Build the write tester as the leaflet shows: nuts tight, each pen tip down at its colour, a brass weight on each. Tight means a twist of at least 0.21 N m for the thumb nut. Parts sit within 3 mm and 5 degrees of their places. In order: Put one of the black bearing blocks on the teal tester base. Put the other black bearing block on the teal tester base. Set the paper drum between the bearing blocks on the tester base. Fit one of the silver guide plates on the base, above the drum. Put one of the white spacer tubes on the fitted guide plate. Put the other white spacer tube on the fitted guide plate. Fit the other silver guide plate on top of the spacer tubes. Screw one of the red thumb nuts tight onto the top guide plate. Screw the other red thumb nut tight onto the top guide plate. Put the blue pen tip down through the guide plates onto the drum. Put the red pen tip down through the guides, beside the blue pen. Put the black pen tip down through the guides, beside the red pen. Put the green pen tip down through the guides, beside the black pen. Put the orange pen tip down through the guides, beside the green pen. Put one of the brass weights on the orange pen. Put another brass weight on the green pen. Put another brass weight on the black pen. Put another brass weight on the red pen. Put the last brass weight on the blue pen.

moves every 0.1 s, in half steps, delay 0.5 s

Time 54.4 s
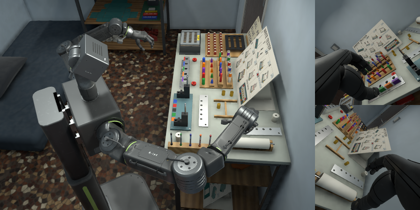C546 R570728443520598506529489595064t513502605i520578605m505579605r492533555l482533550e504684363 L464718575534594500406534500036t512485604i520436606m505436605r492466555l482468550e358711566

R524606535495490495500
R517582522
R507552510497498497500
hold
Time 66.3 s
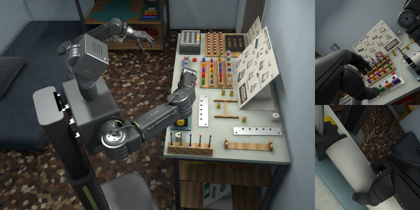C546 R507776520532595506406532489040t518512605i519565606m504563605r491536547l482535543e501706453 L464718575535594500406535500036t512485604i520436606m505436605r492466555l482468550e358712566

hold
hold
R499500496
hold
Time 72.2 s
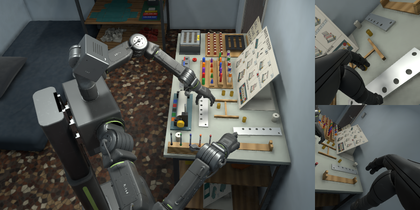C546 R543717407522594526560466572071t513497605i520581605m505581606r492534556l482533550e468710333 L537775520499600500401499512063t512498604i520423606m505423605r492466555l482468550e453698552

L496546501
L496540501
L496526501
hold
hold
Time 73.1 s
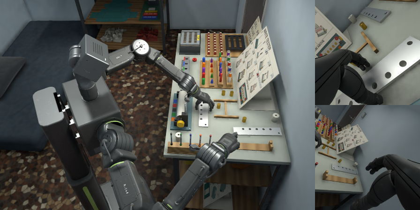C546 R543718407522594526560466572071t513497605i520581605m505581606r492534556l482533550e468710333 L537787520499600500401499512063t512498604i520423606m505423605r492466555l482468550e454706550

L498500501
L498502501
Lt500494500i500504500m500506500
Lt500488500i500509500m500511500
Lt500488500i500510500m500512500
Lt500490500i500510500m500510500
Lt501500500i500499500m500501500
Lt501493499i500500499m500503499r500500499
Lt501485498i500503499m500506498r500500497l501500498
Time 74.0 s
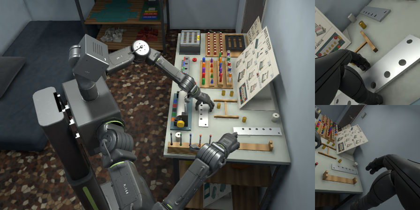C546 R543717407522594526560466572071t513497605i520581605m505581606r492534556l482533550e468710333 L537787520500600500401500512061t512497604i520424606m505424605r492466555l482468550e454706550

Lt501481497i500506499m500509498
Lt501483498i499507500
L496500499t501482497i499509499m500512498r500500498l501500498
Lr500500498
Lr500500498l500500498
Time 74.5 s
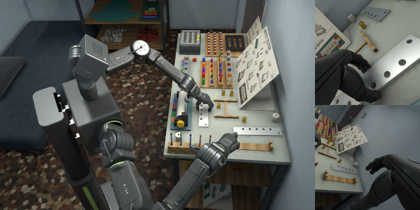C546 R543718407522594526560466572071t513497605i520581605m505581606r492534556l482533550e468710333 L537787520500600500401500512047t513490605i520431606m505432605r492466555l482468550e454706550

Lt500482497r500500498l500500498
hold
Lr500500498l500499498
hold
L498494501t501478495i500510499m500513497r500499498
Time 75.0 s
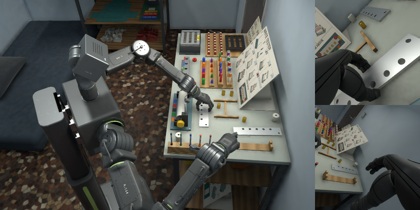C546 R543718407522594526560466572071t513497605i520581605m505581606r492534556l482533550e468710333 L537787520500600500401500512044t513488604i520431605m505432605r492466551l483468546e454706550

L496472501t502469491i499515498m499518495l500499499
L496440501t502467490i499516498
L494404502i499517498m499519495r499499499
L489376499t502467490l500499500e479428520
L481362499e471418523
L474358497e465416522
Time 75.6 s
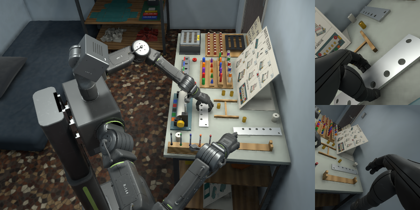C546 R543718407522594526560466572071t513497605i520581605m505581606r492534556l482533550e468710333 L537787520499600500401499512044t513488604i520432605m506432605r492466548l482467544e454706550

L462360498500500500500e458416522
L451364497e451422524
L439370496e441428527
L428378495500500500500e435436526
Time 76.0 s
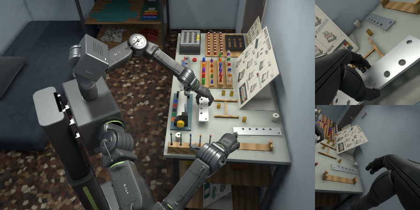C546 R543717407522594526560466572071t513497605i520581605m505581606r492534556l482533550e468710333 L536772520500600500401500512043t512488605i520432606m505432605r491465547l482465543e452699553

L426400496e436448524
L434426495e445460519
L451466497
L471498500
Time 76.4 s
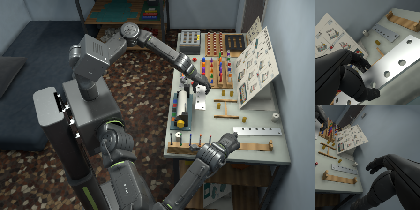C546 R543718407522594526560466572071t513497605i520581605m505581606r492534556l482533550e468710333 L530750520500600500401500511043t512488605i520432606m505432605r491465547l482465543e445685557

L486512502
L494510500
hold
hold
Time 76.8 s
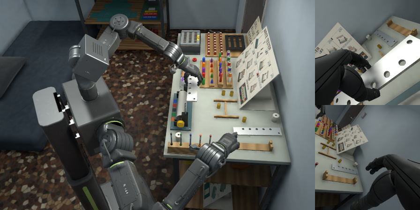C546 R543717407522594526560466572071t513497605i520581605m505581606r492534556l482533550e468710333 L519735519501600500401501511043t512488605i520432606m505432605r491465547l482465543e435676561

hold
Lt504466490i498516497r500499499
L488500503
L472504504
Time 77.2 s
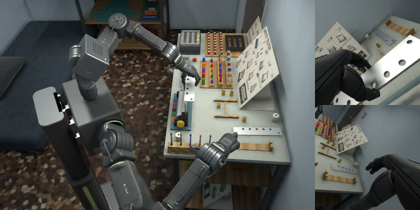C546 R543718407522594526560466572071t513497605i520581605m505581606r492534556l482533550e468710333 L517737519500600500401500511043t512488605i520432606m505432605r491465547l482465543e432676563

L458508505498500501500
L454514507
L462518506
L476522503
L488522501
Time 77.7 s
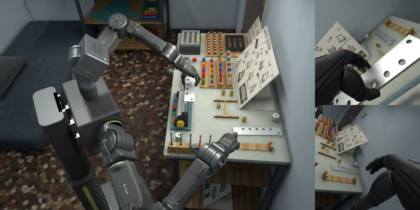C546 R543718407522594526560466572071t513497605i520581605m505581606r492534556l482533550e468710333 L517737519500600500401500512043t513488605i520432606m505432605r491464547l482465543e432676563

L494518500
L496514501
L498510501500498500500
L498506501t502466489
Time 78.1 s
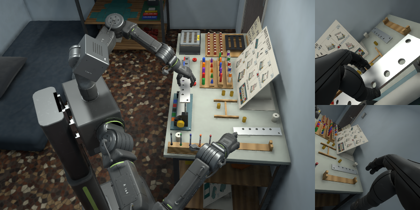C546 R543717407522594526560466572071t513497605i520581605m505581606r492534556l482533550e468710333 L511739520500600500401500511043t513488605i519432605m505433605r491464547l482465543e428677566

hold
L498504501
hold
hold
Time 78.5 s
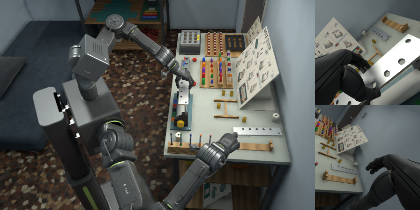C546 R543718407522594526560466572071t513497605i520581605m505581606r492534556l482533550e468710333 L510743520500600499401500512043t513488605i519432605m505433605r491464547l482465543e428679566

L498502501500504500500
L498500501500506500500
L498500501501506502500
L500500500t501466490
hold
L498496499
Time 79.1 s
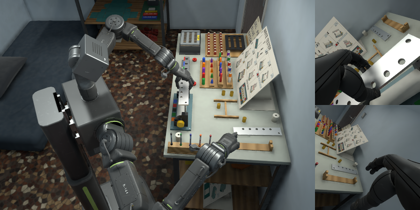C546 R543717407522594526560466572071t513497605i520581605m505581606r492534556l482533550e468710333 L510743520500600499401500511043t513488605i519432605m505433605r491464547l482465543e428679566

L494496500
hold
L492498502
L495498504
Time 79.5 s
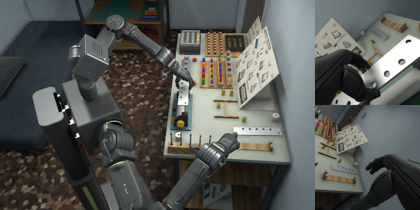C546 R543718407522594526560466572071t513497605i520581605m505581606r492534556l482533550e468710333 L510743520499600500401499513043t513488605i519432605m505433605r491464547l482465543e428679566

L495500505e499494498
L497500505
L499500502
hold
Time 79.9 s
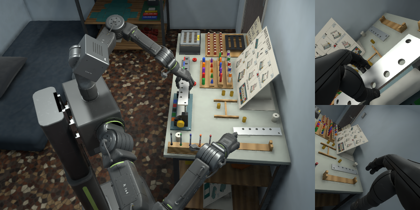C546 R543717407522594526560466572071t513497605i520581605m505581606r492534556l482533550e468710333 L510743520499600500401499514043t512488605i519432605m505433605r491464547l482465543e428679566

L498500499
hold
hold
hold
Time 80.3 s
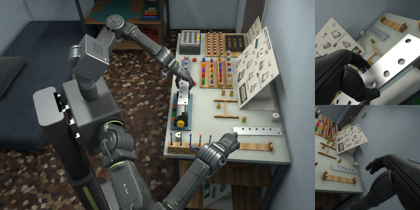C546 R543718407522594526560466572071t513497605i520581605m505581606r492534556l482533550e468710333 L510744520499600500401499514043t512488605i519432605m505432605r491464547l482465543e428679566

hold
hold
L498508499502500499500
L498516499
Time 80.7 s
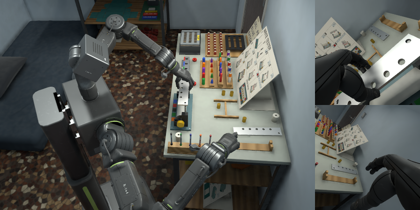C546 R543718407522594526560466572071t513497605i520581605m505581606r492534556l482533550e468710333 L510744520499600500401499514043t512488605i519432605m505433605r491464547l482465543e428679566

L496518499
L496514499
L496512499
L496508499
hold
L498502501502500499500
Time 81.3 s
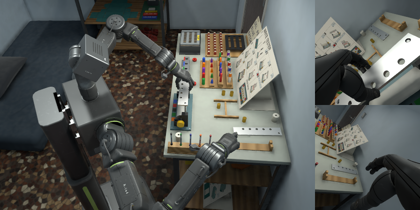C546 R543717407522594526560466572071t513497605i520581605m505581606r492534556l482533550e468710333 L510745520499600500401499513043t512488605i519432605m505433605r491464547l482465543e429679566

hold
hold
hold
hold
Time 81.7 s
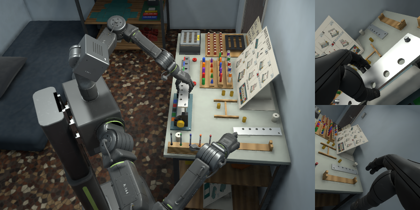C546 R543718407522594526560466572071t513497605i520581605m505581606r492534556l482533550e468710333 L510748520499600501401499513043t512488605i519432605m505432605r491464547l482465543e429680566

hold
L498498499500498500500
L498498499502498499500
hold
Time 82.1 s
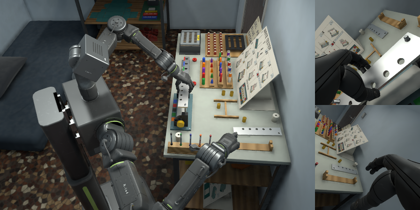C546 R543718407522594526560466572071t513497605i520581605m505581606r492534556l482533550e468710333 L510748520499600501401499513043t512488605i519432605m505433605r491464547l482465543e429680566

L498498499
L496498499502502499500
L494498500
L494498500502504499500
L494498502
L494498502502502499500
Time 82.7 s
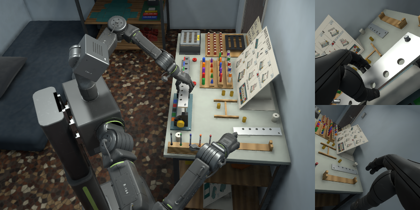C546 R543717407522594526560466572071t513497605i520581605m505581606r492534556l482533550e468710333 L510748520499600502401499512043t511488605i519432605m505432605r491464547l482465543e430680566

L496498501502500499500
L498498501502498499500
hold
hold
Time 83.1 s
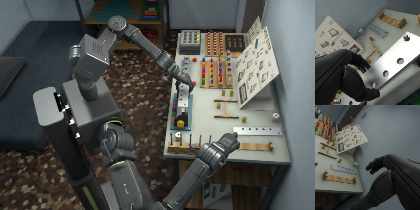C546 R543718407522594526560466572071t513497605i520581605m505581606r492534556l482533550e468710333 L510748520499600503401499513043t512488605i519432605m505432605r491464547l482465543e430680566

L498498499502500499500
hold
hold
hold
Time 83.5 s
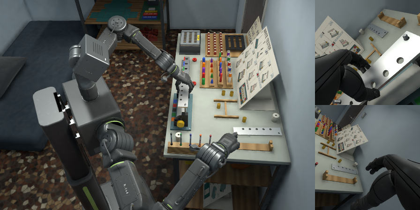C546 R543718407522594526560466572071t513497605i520581605m505581606r492534556l482533550e468710333 L510748520499600504401499514043t512488605i519432605m505432605r491464547l482465543e430680566

hold
hold
hold
L496498501502500499500
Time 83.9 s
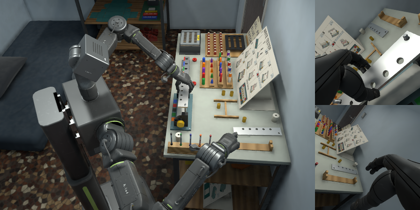C546 R543718407522594526560466572071t513497605i520581605m505581606r492534556l482533550e468710333 L510749520499600504401499513043t512488605i519432605m505432605r491464547l482465543e430680565

L494498502
L494498502502502499500
L494498502502502499500
L496498501
L498498501502498499500
L500498500504496499500
L499498498
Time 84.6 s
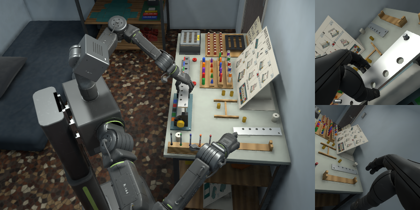C546 R543718407522594526560466572071t513497605i520581605m505581606r492534556l482533550e468710333 L510749520500600505401499513043t512488605i519432605m505432605r491464547l482465543e430680565

L499498498502496499500
L499500496502498499500
L497498497502502499500
L494498500502504499500
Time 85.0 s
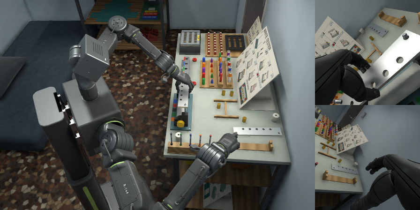C546 R543718407522594526560466572071t513497605i520581605m505581606r492534556l482533550e468710333 L510749520500600506401499513043t512488605i519432605m505432605r491464547l482465543e430680565

L492498502502504499500
L494498502502502499500
L496498501504500499500
hold
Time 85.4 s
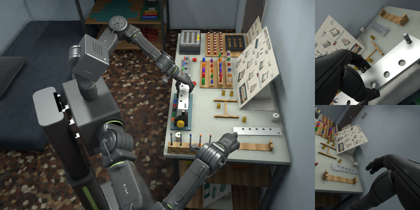C546 R543718407522594526560466572071t513497605i520581605m505581606r492534556l482533550e468710333 L510749520500600508401499511043t512488605i519432605m505432605r491464547l482465543e431680565

hold
L498498501500500500500
hold
hold
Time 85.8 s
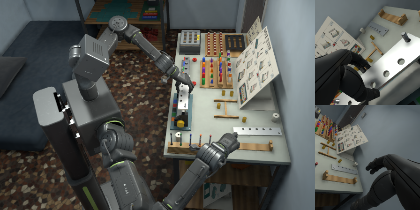C546 R543718407522594526560466572071t513497605i520581605m505581606r492534556l482533550e468710333 L510749520500600509401499513043t512488605i519432605m505432605r491464547l482465543e431680565

hold
hold
L496498501498500501500
L498498501498502501500m500520494
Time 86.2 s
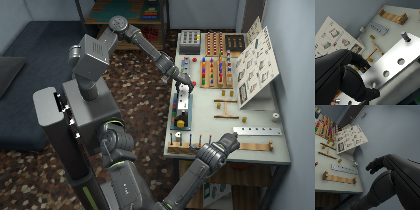C546 R543718407522594526560466572071t513497605i520581605m505581606r492534556l482533550e468710333 L510749520500600510401499512043t512488605i519432605m505432605r491464547l482465543e431680565

L500498500498504499500
L500498500498504499500
L498498499496500499500
L494498500496498501500
L492498500498494501500
L492498502498494501500
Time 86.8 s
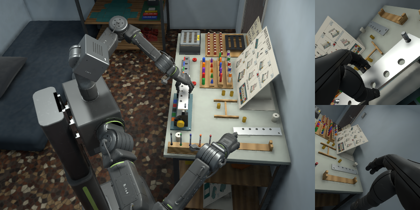C546 R543718407522594526560466572071t513497605i520581605m505581606r492534556l482533550e468710333 L510749520500600509401499513043t512488605i519432605m505432605r491464547l482465543e431680565

L493496504
L495496505498500501500
L495498505496502501500
L493502504496504501500t503482493i499519496m499521494
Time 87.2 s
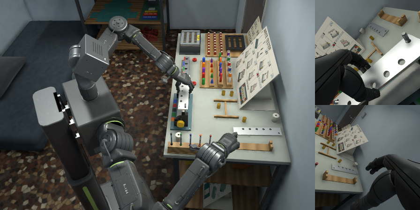C546 R543717408522594526560466572071t513497605i520581605m505581606r492534556l482533550e468710333 L510749520500600507401499513043t512488605i519432605m505433605r491464547l482465543e431681565

L490500503t502494498i499518496m499520494
Li499518496
Lt500500501m500519494
hold
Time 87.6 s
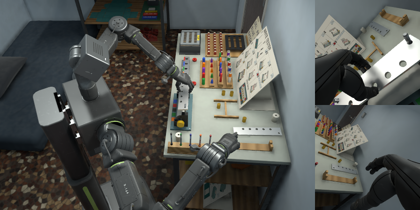C546 R543718407522594526560466572071t513497605i520581605m505581606r492534556l482533550e468710333 L510749520500600507401499511022t512469601i519434605m505435605r491464547l482465543e431681565

L492498502500500500500
Lt500500499
hold
L488498501i498514496
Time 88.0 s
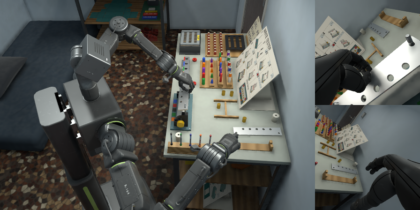C546 R543718407522594526560466572071t513497605i520581605m505581606r492534556l482533550e468710332 L511749520500600505401500513000t515453595i520440605m504440605r491464547l482465543e431681566

hold
Lt500500501
hold
hold
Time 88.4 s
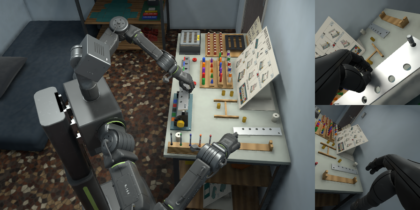C546 R543718407522594526560466572071t513497605i520581605m505581606r492534556l482533550e467710333 L512749520501600505401500513000t515453595i520442605m506442605r491464547l482465543e431681565

hold
hold
hold
Lt500500499
hold
hold
hold
Lt500500501
hold
hold
hold
Lt500499499
hold
hold
Lt500501500
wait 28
L482472503500500492500i499513496m499515494
L478446502500500484500t499510505i499505498m499507496r500500501l500500501
L472426504499500475500t498530510i500489501m500491500r500501505l501502503
L478426504499500473500t498539509i501480503m501474504r500502507l501502506
L488456503498500480500t499533504i501477501
L494488502498500486500t499522500m500486500r500501504
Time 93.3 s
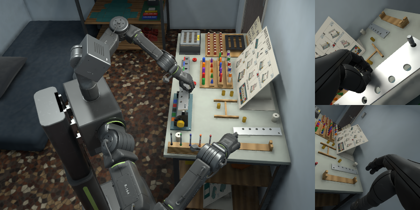C546 R543718407522594526560466572071t513497605i520581605m505581606r492534556l482533550e468710333 L512749520501600505401500513000t515453595i520442605m505443605r491464547l482465543e431681565

L496504499r500500502
Li500498500l500500501
L494502500r500500501
Lm500499500
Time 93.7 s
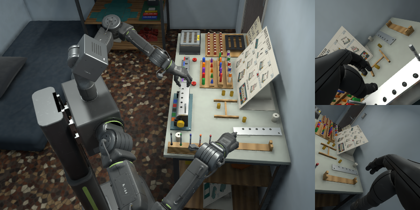C546 R542717408522594526560466572071t513497605i520581605m505581606r492534556l482533550e468710333 L508738520514599504402513513038t513483605i520433606m505432606r491466552l482467547e424680568

hold
hold
hold
L496490485t500499500e509486493
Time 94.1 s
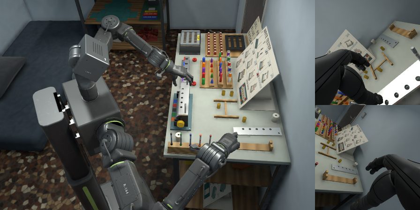C546 R543718407522594526560466572071t513497605i520581605m505581606r492534556l482533550e468710333 L509738520518598504402517513063t512499604i520423605m505423605r491466555l482467549e422681569

L492482465501500502500
L485486431501502504500
L481496403499504504500
L479510386498508507500
L476520378498510509500e580490453
L477532380497512511500e584494445
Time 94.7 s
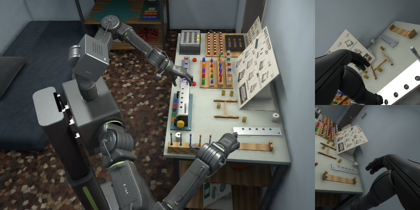C546 R543717407522594526560466572071t513497605i520581605m505581606r492534556l482533550e468710333 L508737520518598504402517513063t512499604i520423605m505423605r491466555l482467550e422681569

L477540386497512513500t500496500i500503500m500503500
L480554398497512513500t500493500i500505500m500505500
L481566408497512513500i500505500m500505500
L485580423497510511500t500495500i500505500m500505500
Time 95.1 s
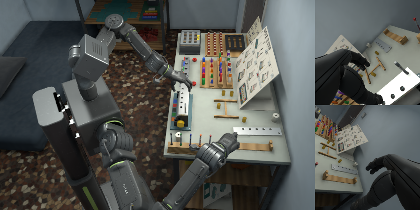C546 R543717407522594526560466572071t513497605i520581605m505581606r492534556l482533550e468710333 L506736506515599503402515515063t512498604i520423605m505423605r491466555l482467550e429678565

L487592437496510509500t500496500i500502500m500502500e560556456
L490604455498508507500t501486499i499507500m500506499r500500498l500500499
L491610469500506506500t500497500i500501500m500501500r501500500l500500501
L493598481499504504500t500503500m500501500r500500501
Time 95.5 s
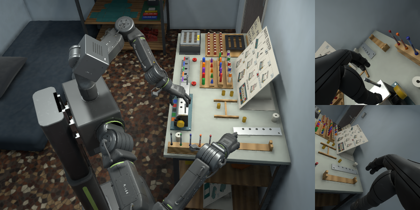C546 R543718407522594526560466572071t513497605i520581605m505581606r492534556l482533550e468710333 L502743487509600502403508521057t512495604i520426605m505425605r491466555l482467550e443678556

L495578491499504502500r500500501l500500501
L495548497
hold
L496508501500500500500
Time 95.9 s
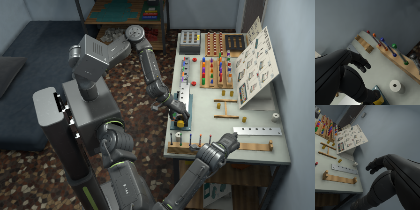C546 R543718407522594526560466572071t513497605i520581605m505581606r492534556l482533550e468710333 L500757476502600500404502526045t512488604i520431605m505430605r491466555l482467550e454686549

hold
hold
L498498501
L498510501
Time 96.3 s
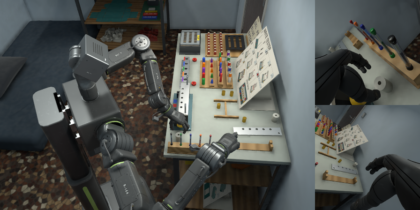C546 R543718407522594526560466572071t513497605i520581605m505581606r492534556l482533550e468710333 L500771473500600500404500529046t512490604i520431605m505431605r492466556l482467550e457697547

L498532501e507522494
L498552499e509536487
L498560501
L498550499t500493500i500506500m500505500
L498532501t500488500i500511500m500511500
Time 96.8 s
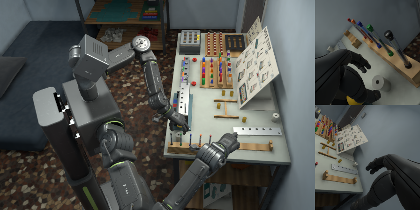C546 R543718407522594526560466572071t513497605i520581605m505581606r492534556l482533550e468710333 L500773473500600500404500529047t512490604i520431605m505431605r492466556l482467550e457698547

Lt500488500i500512500m500512500
hold
Li500502500m500501500r500500499l501500499
Lt501491498i499503499m500502499r500500498l501500498
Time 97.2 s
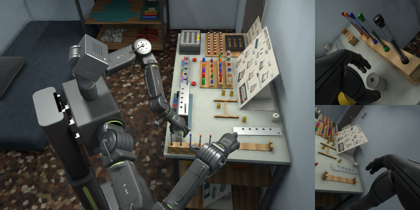C546 R543718407522594526560466572071t513497605i520581605m505581606r492534556l482533550e468710333 L500779473500600500404500528047t512490604i520431605m505431605r492466556l482467550e458702545

Lt502484496i499506498m500505498r500500497
Lt502486496l501500498
Lt501485496i499509498m500508497r500500498l500500498
Lr500500498l500500498
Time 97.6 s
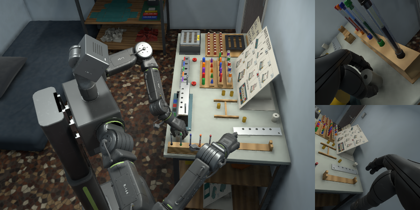C546 R543717407522594526560466572071t513497605i520581605m505581606r492534556l482533550e468710333 L500783473500600500404500529027t512481604i520442606m505442605r492466556l482467550e458706545

L498494501t501483495i499511497m500510497r500500498l500500498
L496472501t502476491i498514496m499513495r500500498l500500498
L497442503t503474491i498514496r500500498
L497406505t503474490i498515496r500500498l500499498e492428508
